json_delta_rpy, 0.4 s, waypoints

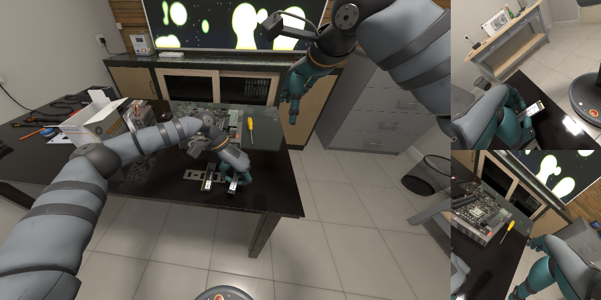R 518 -107 269, 0 0 -100, 100 0 0, 96, tips 15 -12 123, 21 106 124, 4 106 125, -13 107 122, -28 104 102. L 428 17 38, -10 2 -99, 22 98 0, 9, tips 18 -30 107, 18 -63 108, 6 -44 65, -10 -42 58, -22 -41 52. Camera 138 10 458, 72 9 -68, 13 -99 0

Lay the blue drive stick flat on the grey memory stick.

{"right": {"position": {"x": -0.1, "y": 0.3, "z": 0.0}, "rotation": {"roll": 0.0, "pitch": -0.1, "yaw": 0.0}}, "left": {"position": {"x": 13.2, "y": 31.4, "z": 1.5}, "rotation": {"roll": 0.0, "pitch": -0.2, "yaw": 25.1}, "grip": 0.00, "thumb": {"thumb_x": -0.2, "thumb_y": -2.8, "thumb_z": -1.7}, "index": {"index_x": 0.5, "index_y": 4.6, "index_z": -2.0}, "middle": {"middle_x": 0.0, "middle_y": -0.1, "middle_z": 0.0}, "ring": {"ring_x": -0.1, "ring_y": 0.5, "ring_z": 0.7}, "little": {"little_x": 0.5, "little_y": 0.8, "little_z": 0.5}}}
